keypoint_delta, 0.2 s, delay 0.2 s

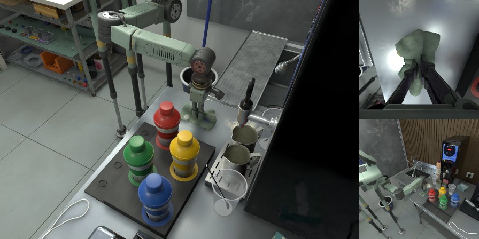R 75 751 728, 0 100 0, -44 0 -90, 6. Base. Camera 1578, 0 73 68, 100 0 0

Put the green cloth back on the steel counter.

R500501500511500522489500478
